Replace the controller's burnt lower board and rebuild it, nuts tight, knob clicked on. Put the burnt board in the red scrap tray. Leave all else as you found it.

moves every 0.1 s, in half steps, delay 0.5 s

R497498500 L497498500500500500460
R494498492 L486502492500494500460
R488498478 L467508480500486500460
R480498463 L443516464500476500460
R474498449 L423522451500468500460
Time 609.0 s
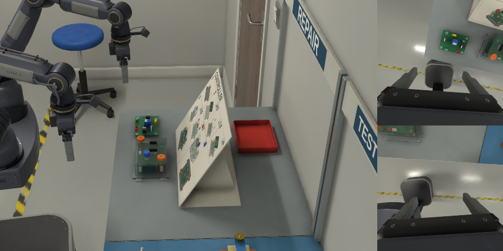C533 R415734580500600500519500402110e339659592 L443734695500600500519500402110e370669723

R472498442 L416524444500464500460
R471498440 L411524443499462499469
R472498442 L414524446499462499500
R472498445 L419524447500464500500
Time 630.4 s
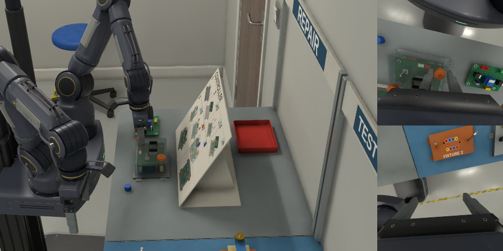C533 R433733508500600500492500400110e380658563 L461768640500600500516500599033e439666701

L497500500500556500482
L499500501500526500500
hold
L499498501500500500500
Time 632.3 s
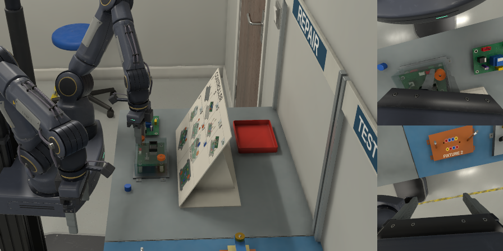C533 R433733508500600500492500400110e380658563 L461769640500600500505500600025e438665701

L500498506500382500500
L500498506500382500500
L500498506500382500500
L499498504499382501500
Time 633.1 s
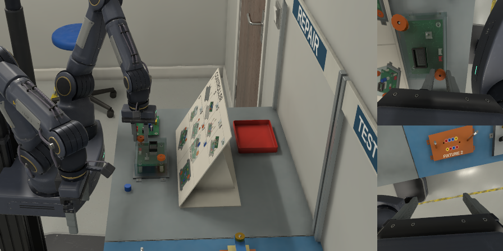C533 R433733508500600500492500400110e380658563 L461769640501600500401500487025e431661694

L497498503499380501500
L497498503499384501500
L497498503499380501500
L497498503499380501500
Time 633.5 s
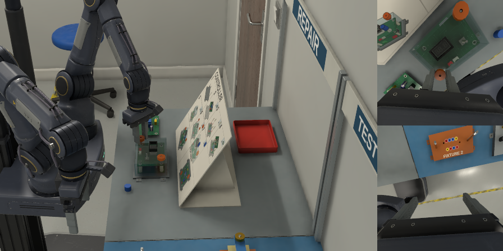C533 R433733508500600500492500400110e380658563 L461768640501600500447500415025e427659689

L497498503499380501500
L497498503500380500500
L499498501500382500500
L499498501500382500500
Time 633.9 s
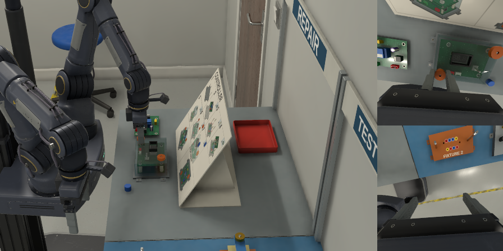C533 R433733508500600500492500400110e380658563 L461768640500600500542500409025e423657685

L499498501500384500500
L499498501500382500500
L499500501500386500500e465502452
L499498501500414500500e461504445
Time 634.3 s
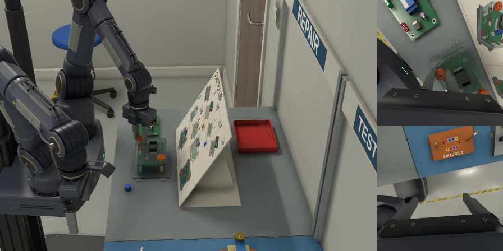C533 R433733508500600500492500400110e380658563 L461768640500600500594500465025e419657680

L500498503500444500510e465506449
L500498503500474500508
L500498503500492500500
hold
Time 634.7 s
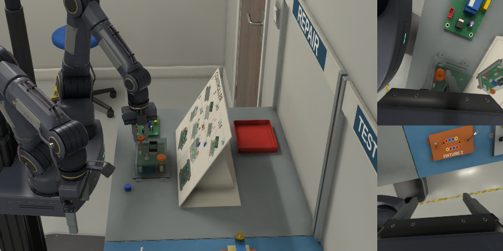C533 R433733508500600500492500400110e380658563 L461768640500600500587500549025e413656672

hold
hold
L499500501
hold
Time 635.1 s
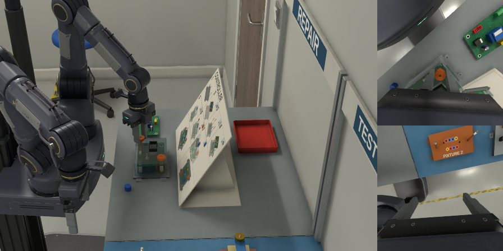C533 R433733508500600500492500400110e380658563 L461768640500600500565500576025e408657666

hold
L499500501500548500500e500500500
L497500503500598500500
L497498503500618500500
L500498503500618500500
L499498501500618500500
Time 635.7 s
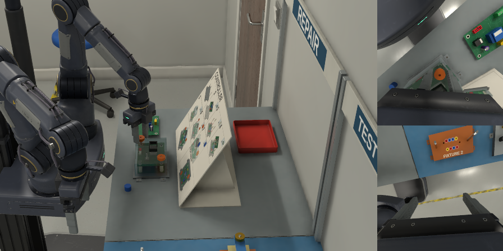C533 R433733508500600500492500400110e380658563 L461768640500600500565500576033e408657666

L499500501500616500500
L499500501500616500500
L499498501500618500500
L497498503500616500500
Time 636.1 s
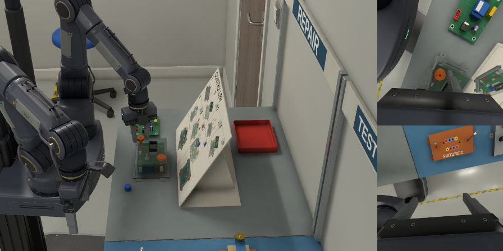C533 R433733508500600500492500400110e380658563 L461768640500600500598500518033e413656672

L497500503500620500500
L499500501500616500500
L499498501500616500500
L500498503500620500500
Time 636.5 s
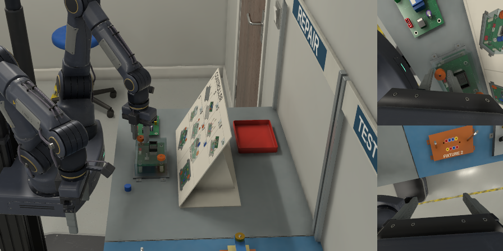C533 R433733508500600500492500400110e380658563 L461768640500600500577500437033e418657679

L500500503500618500500
L499500501500618500500
L499498501500616500500
L499498501500616500500
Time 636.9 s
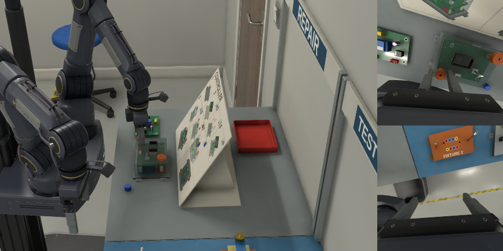C533 R433733508500600500492500400110e380658563 L461768640500600500500500400033e422657685

L499500501500620500500
L499500501500618500500e513506512
L499500501500616500500
L497498500500620500500
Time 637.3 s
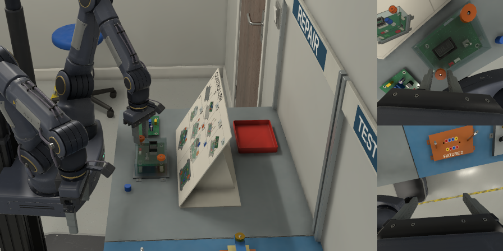C533 R433733508500600500492500400110e380658563 L461768640500600500423500436033e426659689

L497498503500618500500
L499500501499618499500
L499500501499618499500
L497500503500618500500
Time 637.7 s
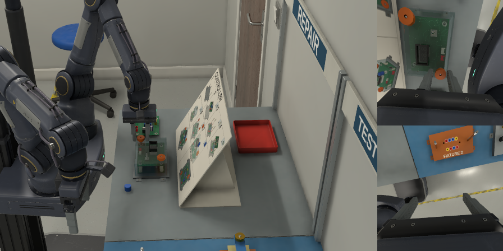C533 R433733508500600500492500400110e380658563 L461768640500600500402500519033e430660693

L497498503501618499500
L499498501499616499500
L499500501500620500500
L499500501500618500500
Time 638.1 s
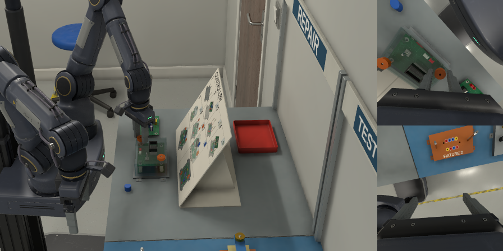C533 R433733508500600500492500400110e380658563 L461768640500600499452500588033e433662697

L499498501500612500500
L499498501500586500500
L497500500499554499481e522516517
L499500501499526499500
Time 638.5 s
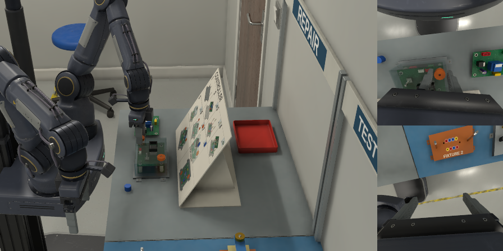C533 R433733508500600500492500400110e380658563 L461768641500600500537500593033e438665700

L500500503500508500500
hold
L497498500
hold
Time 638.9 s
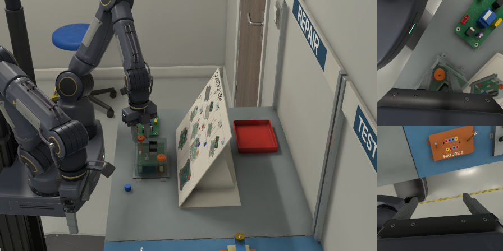C533 R433733508500600500492500400110e380658563 L461768640500600500589500546033e442668704

hold
hold
L500498503500450500500
L500498503500402500500
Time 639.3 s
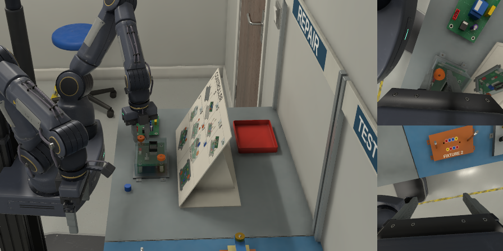C533 R433733508500600500492500400110e380658563 L461768640500600500592500539025e443668705

L500498503500382500500
L500498503500382500500
L500498503500380500500
L500498503500380500500
L500498503500380500500
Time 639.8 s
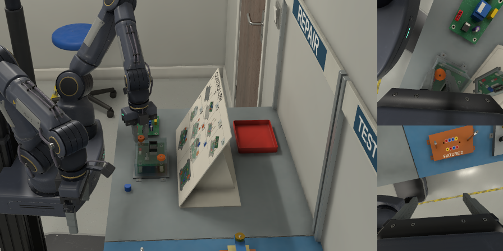C533 R433733508500600500492500400110e380658563 L461768640500600500580500560025e441667703

L500498503500380500500
L500498503500378500500
L502498504500380500500
L502498504500382500500
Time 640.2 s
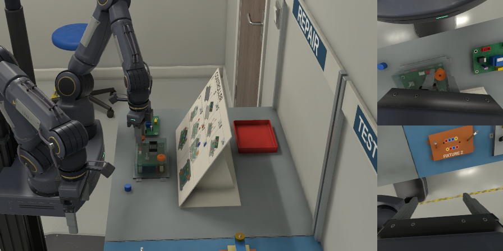C533 R433733508500600500492500400110e380658563 L461768640500600500495500600025e437664699

L500498506500378500500
L497498503500378500500
L499498501500378500500
L500498503500380500500
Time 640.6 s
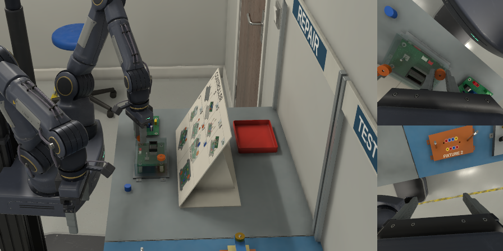C533 R433733508500600500492500400110e380658563 L461768640500600500420500560025e433662696

L500498503500384500500
L500498503500382500500
L500498503500380500500
L500498503500382500500
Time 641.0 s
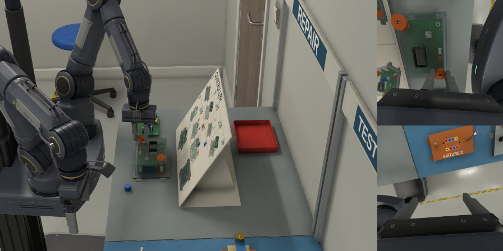C533 R433733508500600500492500400110e380658563 L461768640500600499401500486024e429660692

L500498503500382500500
L500498503499380501500
L500498503499384501500
L500498503500382500500
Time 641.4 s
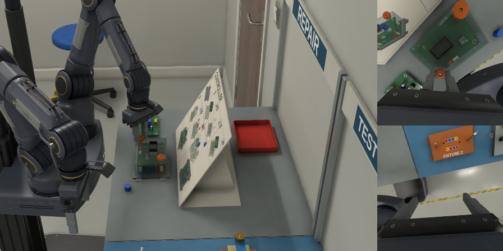C533 R433733508500600500492500400110e380658563 L461768640500600500448500415024e426658688

L500498503500380500500
L499498504500382500500
L499498504500382500500
L499498504500380500500e472498466
